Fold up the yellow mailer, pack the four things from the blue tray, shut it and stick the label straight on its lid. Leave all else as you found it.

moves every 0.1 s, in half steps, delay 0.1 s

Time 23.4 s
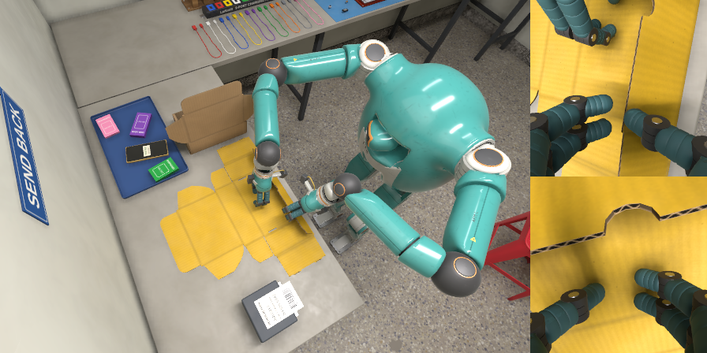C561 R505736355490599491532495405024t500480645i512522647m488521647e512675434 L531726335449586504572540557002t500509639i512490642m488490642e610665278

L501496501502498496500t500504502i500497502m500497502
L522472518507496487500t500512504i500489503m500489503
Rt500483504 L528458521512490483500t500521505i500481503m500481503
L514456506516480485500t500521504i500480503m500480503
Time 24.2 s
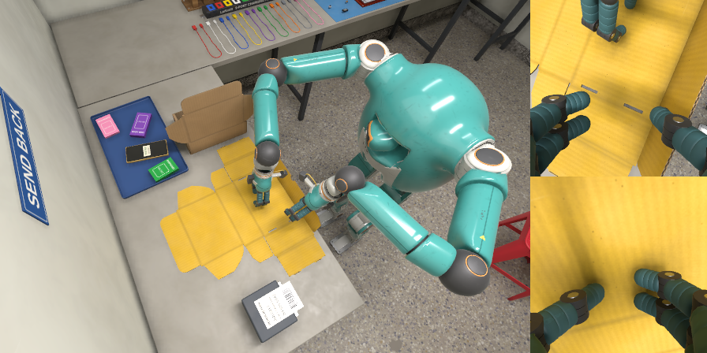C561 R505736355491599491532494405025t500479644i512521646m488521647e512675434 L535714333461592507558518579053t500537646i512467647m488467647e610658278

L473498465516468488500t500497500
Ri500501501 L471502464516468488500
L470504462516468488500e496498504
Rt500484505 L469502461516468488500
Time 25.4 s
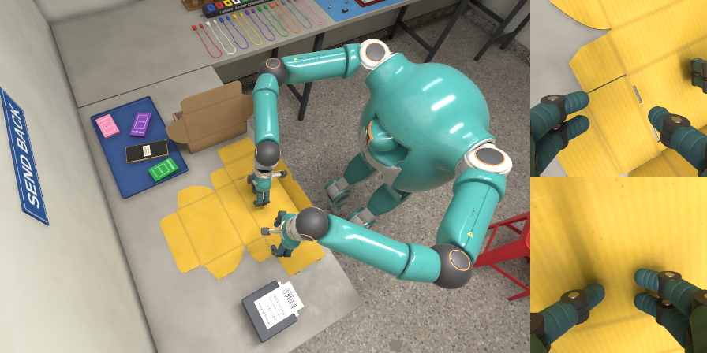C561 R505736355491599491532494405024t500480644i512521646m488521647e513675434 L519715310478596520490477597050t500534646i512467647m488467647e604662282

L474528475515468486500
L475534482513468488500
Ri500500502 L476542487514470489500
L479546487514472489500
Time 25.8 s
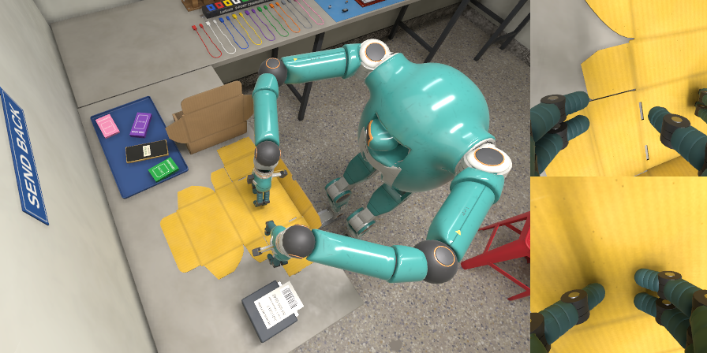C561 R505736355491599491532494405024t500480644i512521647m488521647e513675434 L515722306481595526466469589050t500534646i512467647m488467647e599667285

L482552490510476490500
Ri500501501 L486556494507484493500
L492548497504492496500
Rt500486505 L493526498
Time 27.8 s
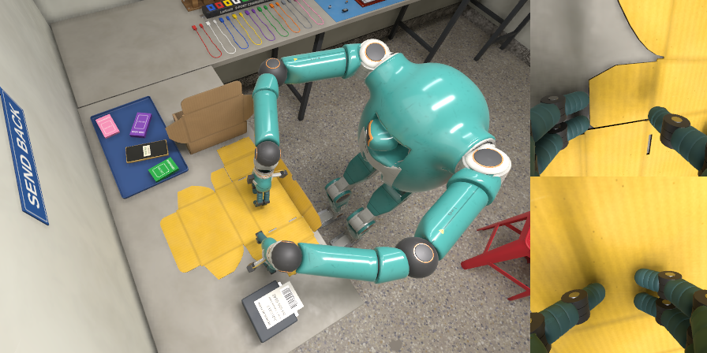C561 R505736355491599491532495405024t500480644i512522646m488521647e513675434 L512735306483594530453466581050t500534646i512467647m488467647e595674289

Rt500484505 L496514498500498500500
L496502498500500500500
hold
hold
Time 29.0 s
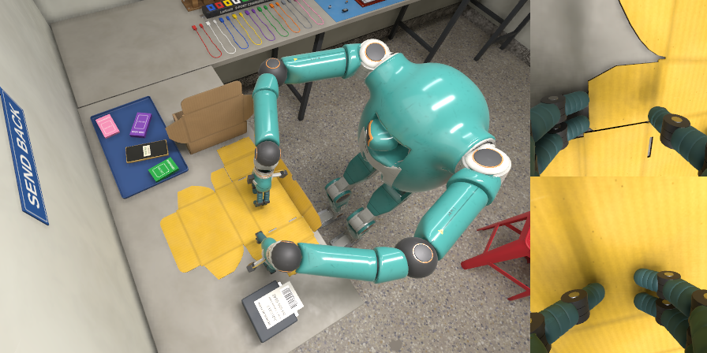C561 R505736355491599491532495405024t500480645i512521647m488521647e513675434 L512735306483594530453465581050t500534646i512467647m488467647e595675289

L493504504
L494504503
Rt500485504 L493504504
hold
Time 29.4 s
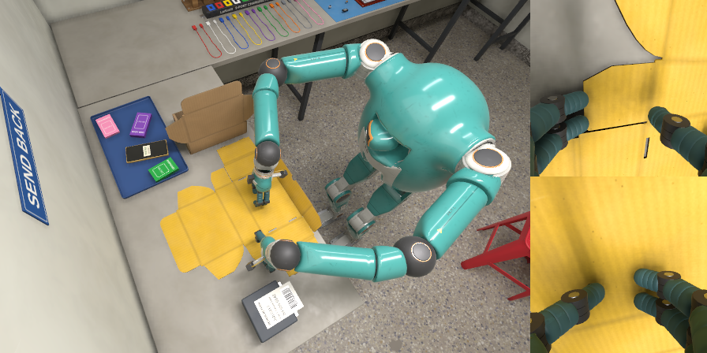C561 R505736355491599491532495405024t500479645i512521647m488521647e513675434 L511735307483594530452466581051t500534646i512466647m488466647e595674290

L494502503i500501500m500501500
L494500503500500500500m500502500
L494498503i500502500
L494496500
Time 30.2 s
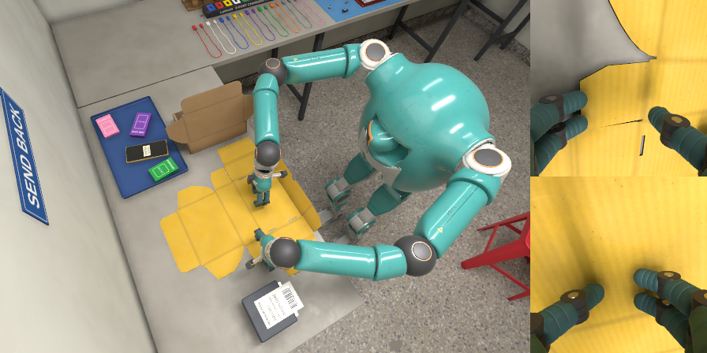C561 R505736355491599491532495405024t500479644i512521646m488521647e513675434 L511734307483594529452466581051t500534646i512466647m488466647e595674290

Li500504499
hold
L494500503m500504499
L493494504
L493488507i500504500
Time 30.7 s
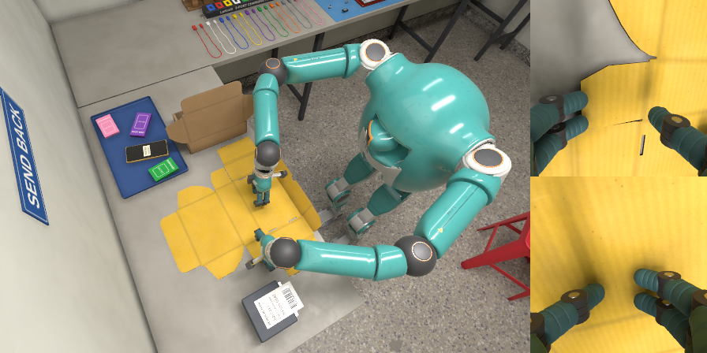C561 R505736355491599491532495405024t500479645i512521647m488521647e513675434 L511733307483594529452466581051t500534646i512466646m488466647e594673290

L491486508
Rt500486505 L490484510499500499500m500505500
L490482512497500497500
L485482517492500494500i500506499m500506499
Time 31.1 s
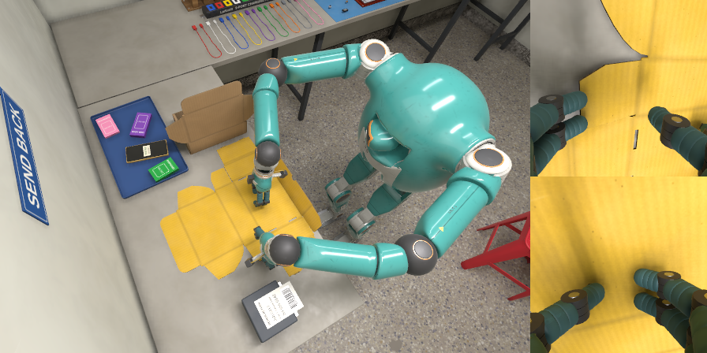C561 R505736355490599491532495405024t500480645i512521647m488521647e513675434 L510729308483594528452467581052t500534646i512465647m488465647e593671291

L484486521486500491500
L482490525481502488500m500506499
L481496526475502485500m500507499
L482500528472500485500
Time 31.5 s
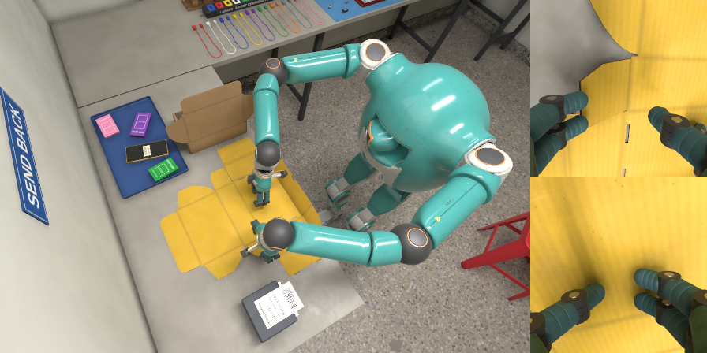C561 R505736355490599491532495405024t500480645i512521647m488521647e513675434 L508725311490598516450481585051t500534646i512466646m488466646e586666299

L482502528472500485500
L482506525475500485500i500506500
Rt500486504 L482506525479500487500
L487508518487500493500m500507500
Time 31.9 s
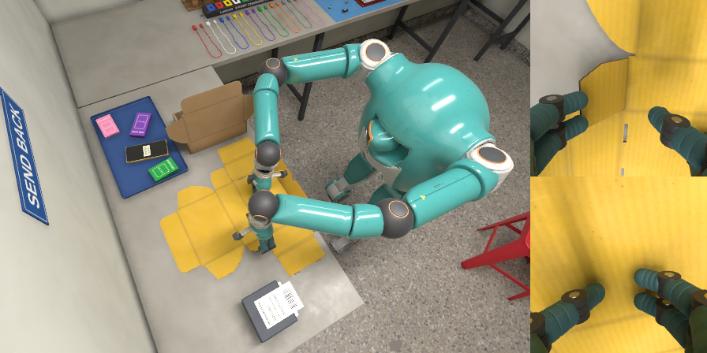C561 R505736355490599491532495405024t500480645i512521647m488521647e513675434 L506724315502600496449504586051t500534646i512466647m488466646e578663314

hold
L496512504501500499500m500508500
Li500507499
Lm500508499
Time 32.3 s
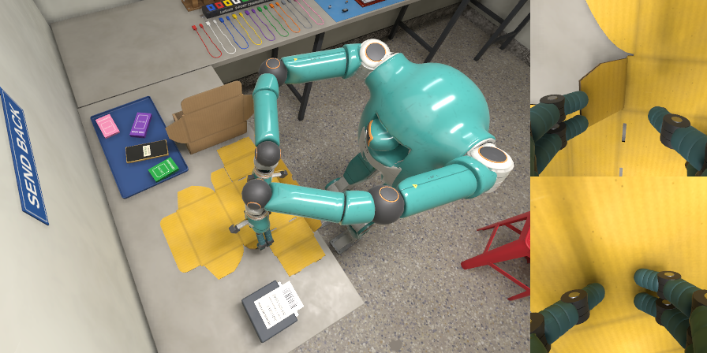C561 R505736355491599491532495405024t500479644i512521646m488521647e513675434 L506723316504600491449510586051t500534646i512467647m488466647e577663317

hold
L502508487514500506500
L514502465526500514500
L521512450533500518500
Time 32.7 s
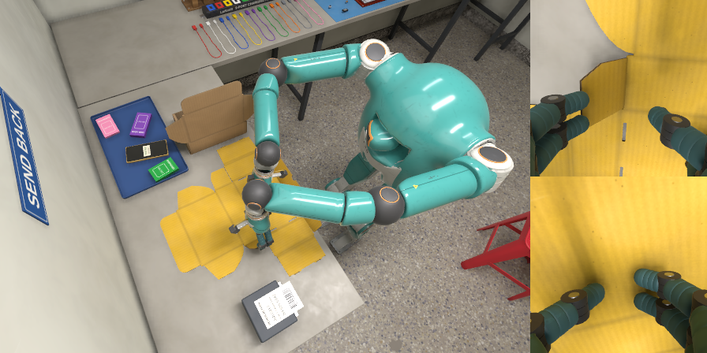C561 R505736355491599491532494405024t500480644i512521646m488521647e513675434 L506723315501600497450503586048t500534646i512469646m488469646e581663308

L520522448533500518500i500499500m500499500
L514540459535500517500i500496501m500495501
L505550473533500518500i500495501m500494501
Ri500498501 L496546490526500514500
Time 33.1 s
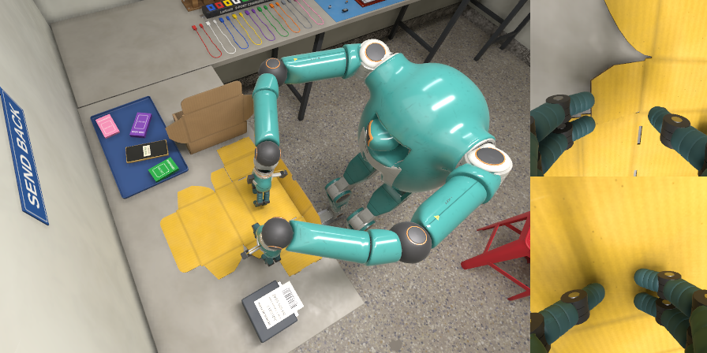C561 R505736355491599491532494405024t500480644i512521646m488521647e513675434 L511729306488597522451475584047t500534646i512470647m488470646e593671291

L487534507517500509500i500498500
Rt500487505 L480512519508500506500
L478492523501500504500
L472476529493500507500
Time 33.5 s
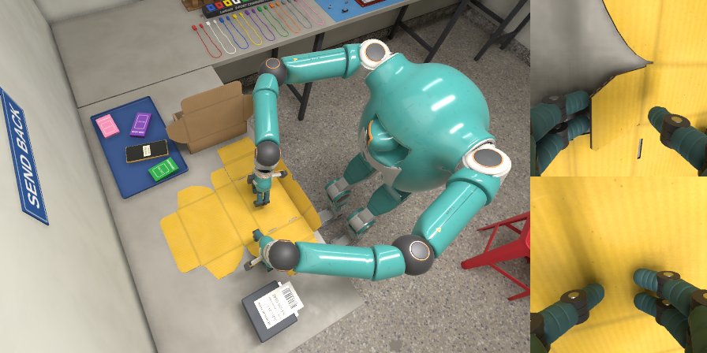C561 R505736355491599491532494405024t500479645i512521647m488521647e513675434 L508733308481593532453463580050t500534646i512467647m488467647e593674291

Ri500499500 L466470537487500509500
L460476548481498506500
L457488557479498504500
L456506561480498499500
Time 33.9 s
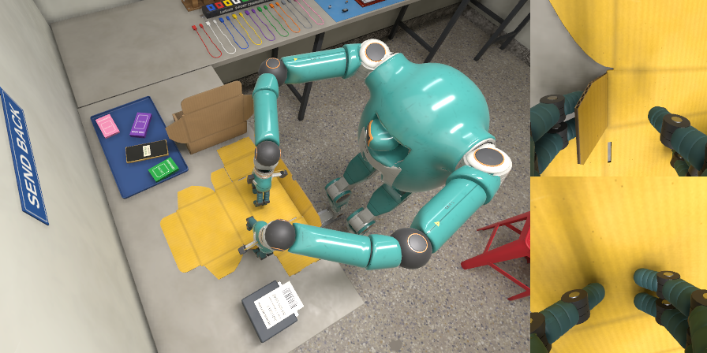C561 R505736355491599491532495405024t500480645i512521647m488521647e513675434 L502727317475595521455469584051t500534646i512466647m488467647e588669297

L459522558485498495500
L464538550490498495500
L472548540
L482538522499500499500m500503499
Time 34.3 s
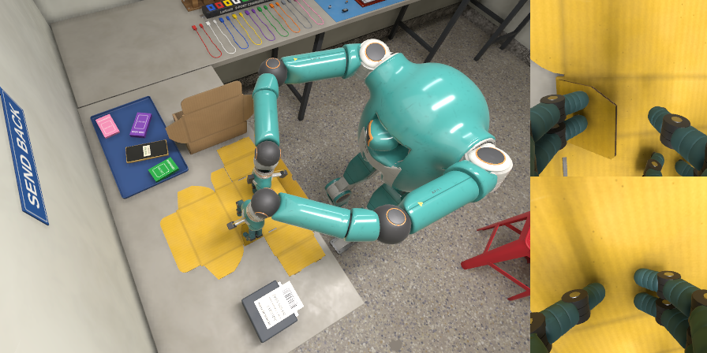C561 R505736355491599491532495405024t500480645i512521647m488521647e513675434 L494732328477597511453479586051t500534646i512467647m488465647e579671311

Lt500497500i500503500m500504499
Rt500486504 L499506493497500500500t500497499m500503500
L506492480492498500500t500492498i500506499m500507500
L511482471489498500500t500487497i500510498m500510499
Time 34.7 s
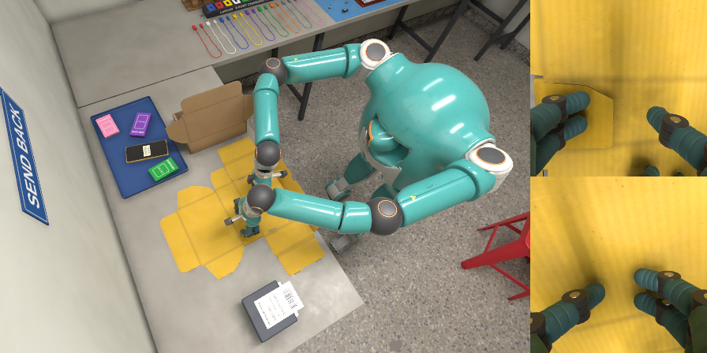C561 R505736355491599491532495405024t500480645i512521647m488521647e513675434 L494734329478597508453482586046t500532645i512469647m488468646e579670311

L512480469489498497500t500485496i500511497m500511498
L511488471490498495500t500488497i500510498m500510498
L509498475490498495500t500492499i500508499m500508499
L509502472490498495500t500501502i500501501m500501501
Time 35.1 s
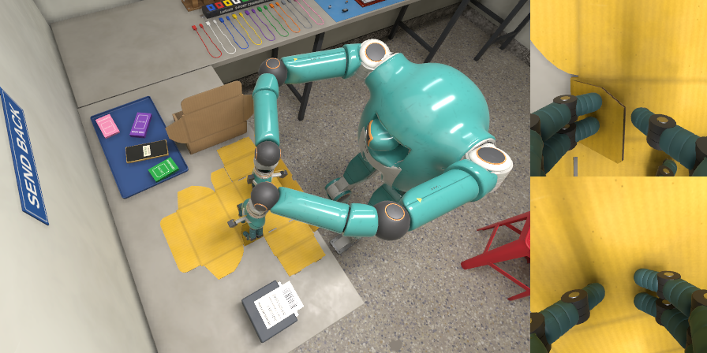C561 R505736355491599491532494405024t500480645i512521647m488521647e513675434 L497730323480598500451490587020t500516642i512480644m488479644e581666307

Ri500499500 L509504475492498494500t500502502i500500501m500501501
L508504476492498494500t500500501i500501501m500502501
L508504476493498496500t500497500i500503500m500504500
L505504482496500496500t500500502i500502501m500502501
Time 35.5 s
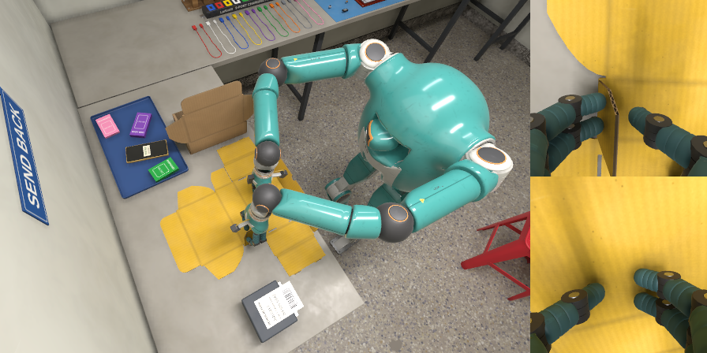C561 R505736355491599491532495405024t500480645i512521647m488521647e513675434 L500730318484598493450498586017t500516643i512482645m488481645e582665306

L503502489t500500502i500502501m500502501
L502502496t500499502i500502501m500502501
L502500496t500497501i500503501m500503501
L502502496500500497500t500496500i500504500m500504500
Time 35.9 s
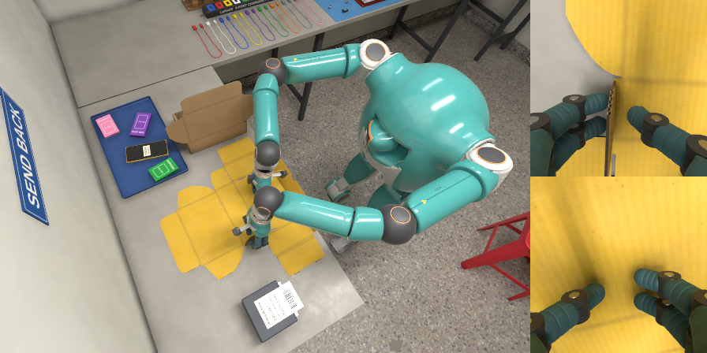C561 R505736355491599491532495405024t500480645i512521647m488521647e513675434 L502729316485599492450499586014t500515645i512485646m488484646e583665305

Ri500498500 L500500494t500495500i500505500m500505500
L500500494t500495500i500505500m500505500
L500500494t500495500i500505500m500505500
L500502497501500499500t500495500i500505500m500505500
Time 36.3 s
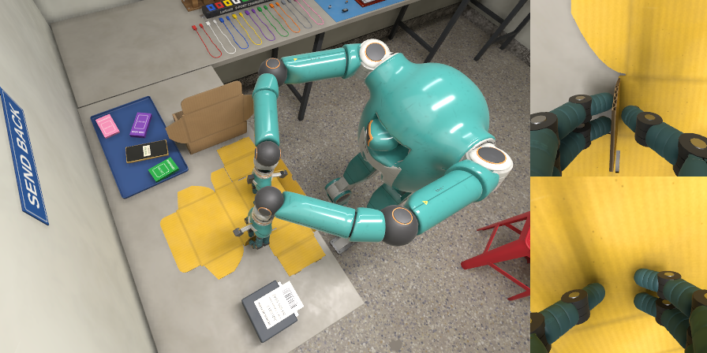C561 R505736355491599491532495405024t500480645i512521647m488521647e513675434 L503728315486599492450500586003t500510645i512489647m488489647e583664304

Li500505500m500505500
L504500504496500507500t500499500i500501500m500501500
L515496510490500518500t500493497i500505498m500504498
L524494513488500522500t500487493i500510495m500509495
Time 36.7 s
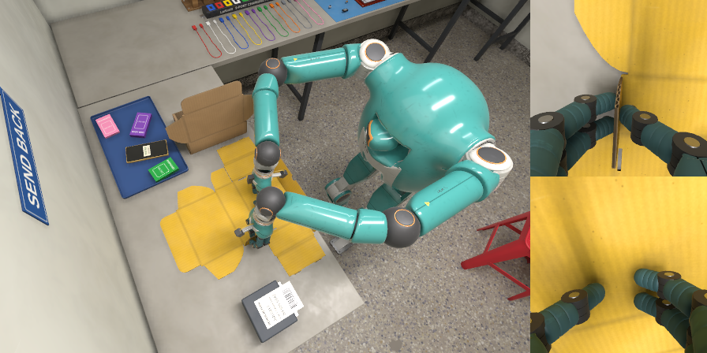C561 R505736355491599491532495405024t500480644i512521647m488521647e513675434 L504728315482598489450500586001t500509646i512491648m488491647e587662299

Rt500486505 L525494515488500522500t500483491i500513493m500512494
L525500518488500522500
L526504519488500522500i500513494m500512494e520482478
L529510519488500519500
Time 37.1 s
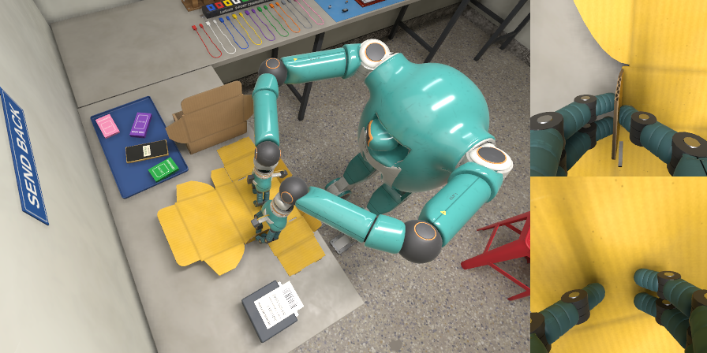C561 R505736355491599491532495405024t500480645i512521647m488521647e513675434 L509726318464591480449500586000t500507645i512492646m488492646e593658292

L529518519490500518500
L529522519492500515500
L528526518495500510500
L526532516496500504500
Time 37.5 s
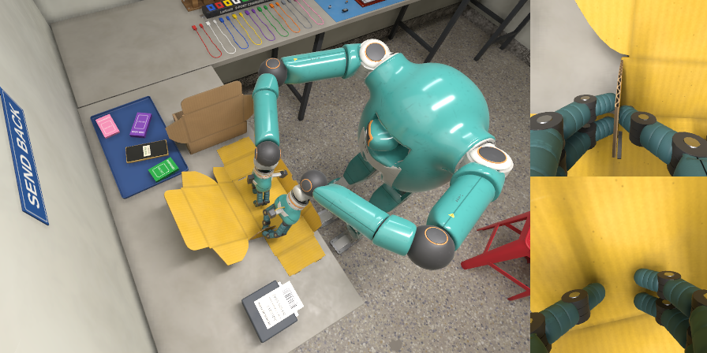C561 R505736355491599491532495405024t500480645i512521647m488521647e513675434 L515727321451583473449499586000t500506645i512492646m488492646e596657289

L524534513497500503500
Rt500485504 L522536512499500501500
L518538510497500500500
L514540509497500500500
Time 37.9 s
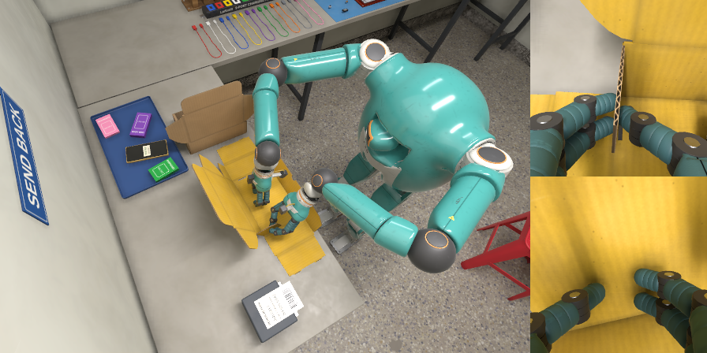C561 R505736355490599491532495405024t500480645i512521647m488521647e513675434 L520730324447580470450499586000t500506645i512492646m488491647e596660289

L513538507499500501500m500514494
L508530503
hold
hold
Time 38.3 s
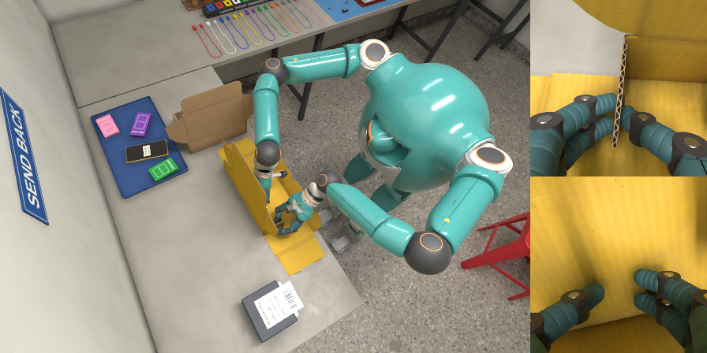C561 R505736355491599491532495405024t500479644i512521646m488521647e513675434 L523734326445578469450499586000t500506645i512492646m488491647e596662288

R497530506 Lt500483491i500514494m500517492
R500518500 L497514497t500478488i500518492m500521489
R506516492t500486505 L502514490t500478487i500519491m500522489
R509516483i500501500 L508514479
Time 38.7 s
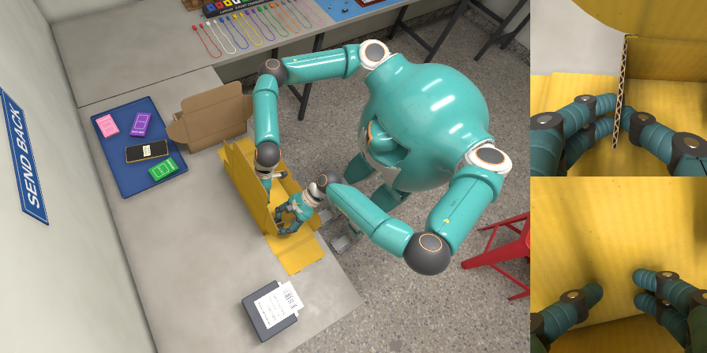C561 R505735354491599492532495405028t500475646i512520647m488521647e513675433 L523734326445578469450499587000t500506645i512493646m488491647e596662288

R515520472t500490503 L515514464
R522522462t500495501 L523514454i500517492m500523488e531494474
R527522456t500501500 L526514448t500477486i500515493m500524487e535492473
R528522454t500506499 L524514444
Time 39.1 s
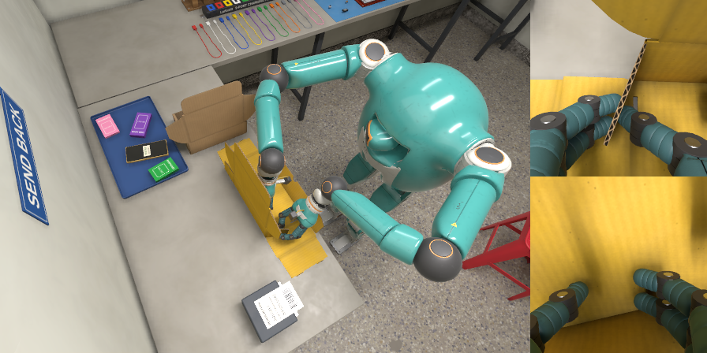C561 R509735347490599493532496405039t500464648i512521647m488521647e515675425 L527734319445578470451499587000t500506645i512495645m488489648e602661283

R527522453t500510499 L523514443
R527522453t500511499 L523514446
R528520451t500512499 L521514447
R528520451t500513498 L521514447
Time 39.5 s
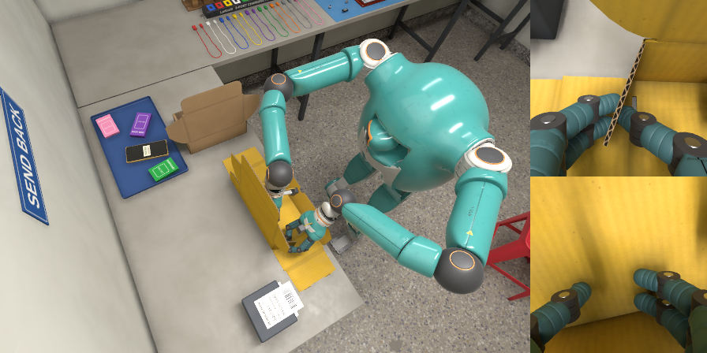C561 R514735337490599493532497405035t500469648i512521647m488521647e518675415 L532734309445578470451499587000t500506644i512495646m488490648e611660277

R528520451t500514497 L521514447t500478487i500514493m500525486
R527520450t500514497 L524514447e536494483
R528518449t500512498 L524514447500498497500
R527518453e524504461 L523514448
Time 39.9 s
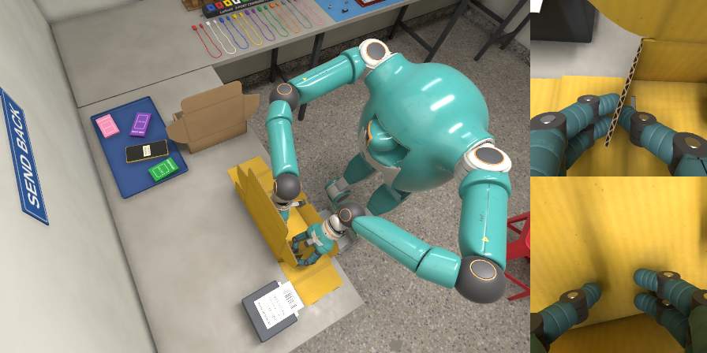C561 R519736328491599493532496405024t500479645i512520646m488521647e523676406 L537734300445578470450499587000t500506644i512495646m488490647e620658273

R522516460 L518514455
R518516469 L514514465
R512516483t500502499
Rt500501500i500501501 L502514487
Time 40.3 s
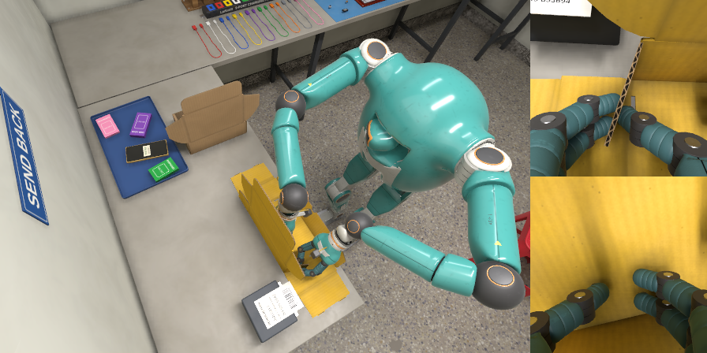C561 R522736322491599492532495405020t500484644i512520646m488521647e527675401 L540734294445578470450499587000t500506644i512495646m488490647e625657271

Rt500499500i500502501
Rt500498501 Lt500478488m500526486
Rt500497501i500503501
Rt500496501 L500520492
Rt500496502 L500526492
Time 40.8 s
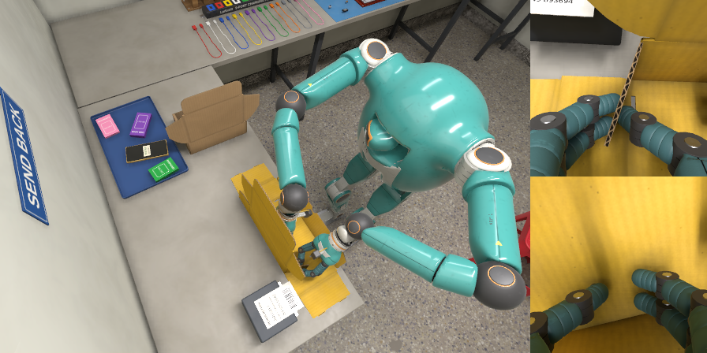C561 R522736322491599491532495405020t500482644i512519646m488521647e527675401 L540734294445578470450499587000t500506645i512495646m488490647e625657271

Rt500495502i500504502 L500530492
Rt500494502 L502534490t500477486i500517491m500521489
Ri500505502 L502536490
Rt500493502 L502536490
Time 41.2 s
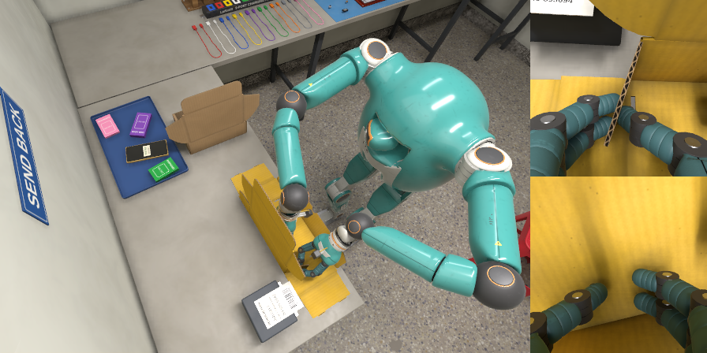C561 R522736322491599491532494405021t500482644i512519646m488521647e527675401 L540735294444577469451499587000t500506644i512495645m488489647e625658271

Rt500492503 L502536490
hold
Rt500491503i500506502
Rt500491503
R501514499t500490503
R501500499i500506501 L502538490
R503484500500500500500t500490503
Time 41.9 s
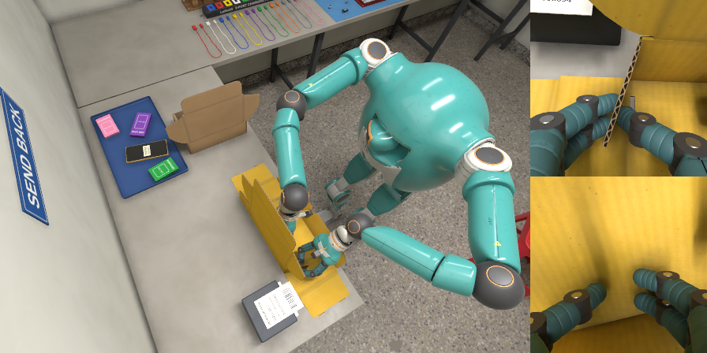C561 R523736322491599491532494405024t500480645i512522647m488521647e527675401 L540735294444577469451499587000t500505643i512494645m488489647e625658271

R501462501i500501500
R503444500t500501500i500497499
R504440502t500505498i500496499
R500444508499500499500t500510498i500494499m500496500
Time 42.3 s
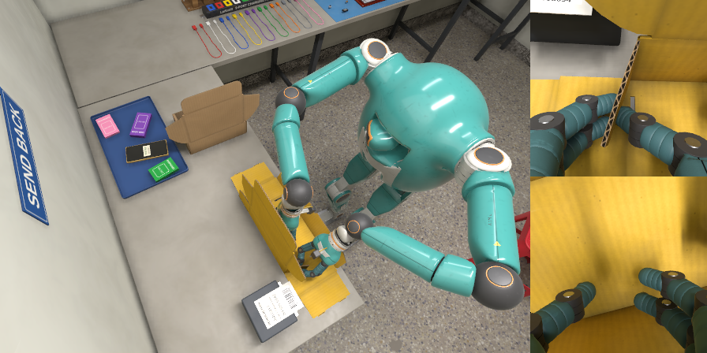C561 R524726322491599491532494405033t500472647i512524647m488521647e526670402 L540735294444577469450499587000t500505643i512494646m488489647e625658271

R480464540490494493500t500509499i500494500m500495500
R457482574481490485500i500494500m500495500e440506614
R445492593477488481500t500506500i500495500m500495500e440518641 L502538490
R449492589475488482500t500506500i500494500m500495500e458522633
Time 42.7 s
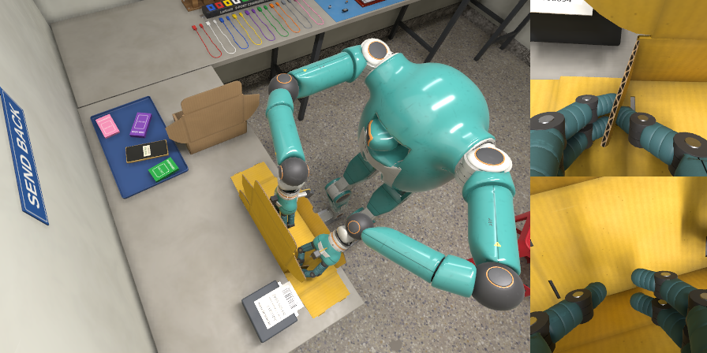C561 R519719334498598480536483408018t500482646i512517647m488516647e515670423 L540735294444577469450499587000t500505643i512494646m488489647e625658271

R469496551485492490500t500506500i500494500m500495500
R488502514496498496500t500506500i500494500m500495500
Rt500506500i500494500m500495500
Rt500506500i500494500m500495500 L503540492
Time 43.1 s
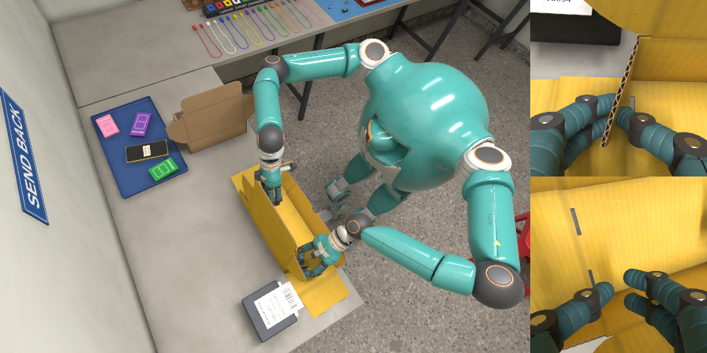C561 R514717343505596471538471412004t500489646i512511647m488510647e513672433 L540735294444577469450499587000t500505643i512494646m488489647e625658271

Ri500494500m500495500
Rt500504498i500496498m500497499
Rt500512494i500491496m500491496
R496504496t500518490i500486493m500486493
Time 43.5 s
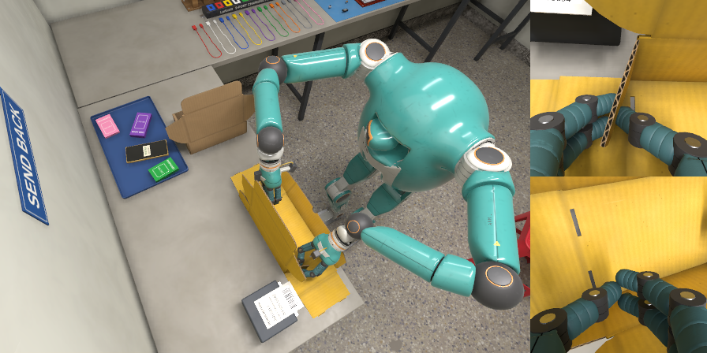C561 R514718343505596471538472412000t500495645i512505646m488506646e513672433 L540735294444577469450499587000t500504643i512494646m488489647e625658271

R495506494t500520488i500484492m500484492
R495506494t500513493i500490495m500490495
Rt500506497i500495498m500496498
Rt500499500i500501500m500501500
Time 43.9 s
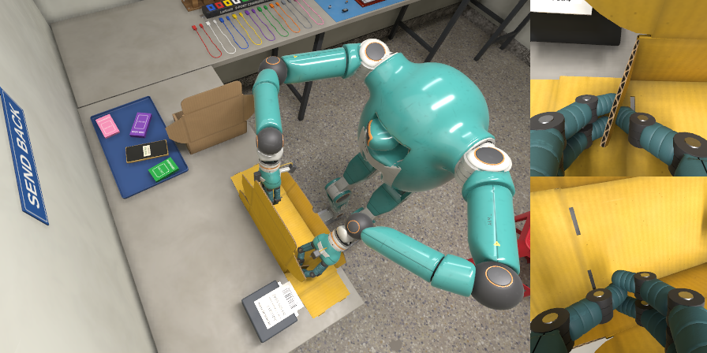C561 R514718343505596472538472412000t500498644i512503646m488504645e513672433 L540735294444577469450499587000t500504643i512494646m488489647e625658271

Rt500499500m500501500
hold
R497502494e499474501
Ri500499500e500444503
Rm500499500e501432501
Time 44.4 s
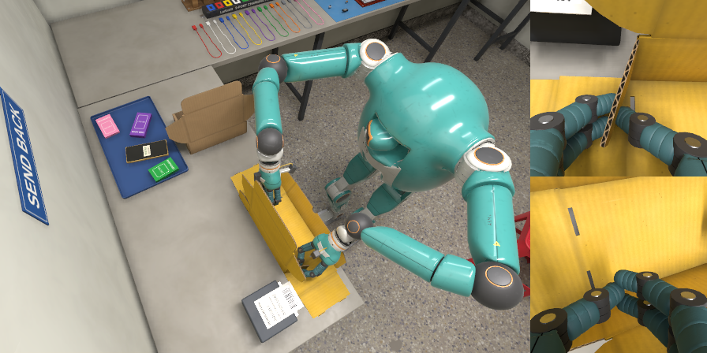C561 R514718343505596472538472412000t500496644i512505646m488505646e513667433 L540735294444577469450499587000t500504643i512493646m488489647e625658271

Re504434499
Re507436496
R497500497500498500500e511434495
Re514438492
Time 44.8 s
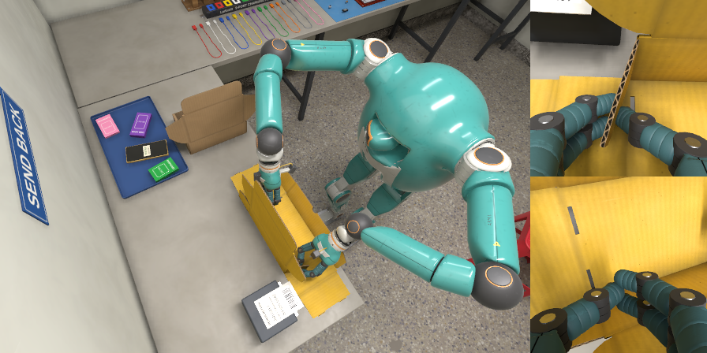C561 R514718343505596472538472412000t500496644i512504646m488505646e514652432 L540735294444577469450499587000t500504643i512493646m488489647e625658271

Re517440486
Re519444485
Re520448484
R497504497e523450478
